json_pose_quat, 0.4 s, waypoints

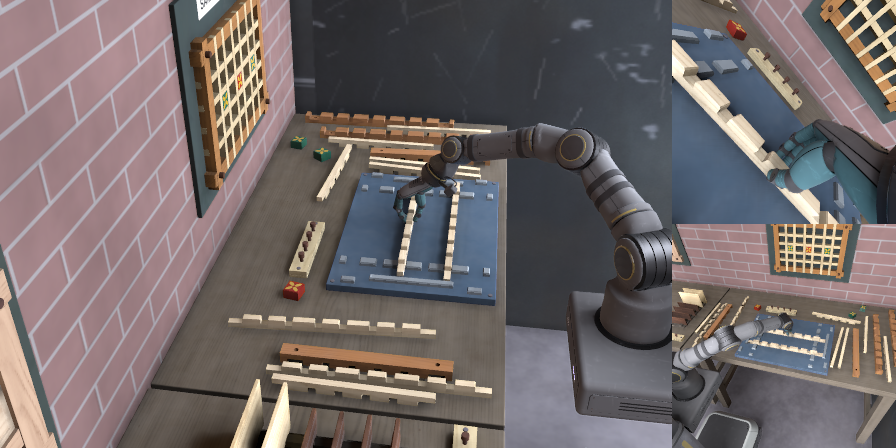R 535 -363 29, 0 -3 -100, 100 0 0, 12, tips 12 27 104, 18 51 105, 3 51 106. Base. Camera 409 1294 1072, 16 -83 -54, -99 -17 -2
{"arm": {"position": [0.535, -0.363, 0.029], "rotation": [0.010, 0.706, 0.708, -0.010], "gripper": 0.012, "thumb": [0.012, 0.027, 0.104], "index": [0.018, 0.051, 0.105], "middle": [0.003, 0.051, 0.106]}, "base": [0.000, 0.000, 0.000]}

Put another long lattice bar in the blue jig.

{"arm": {"position": [0.535, -0.363, 0.024], "gripper": 0.000, "thumb": [0.013, 0.031, 0.104], "index": [0.017, 0.049, 0.105], "middle": [0.003, 0.050, 0.105]}}
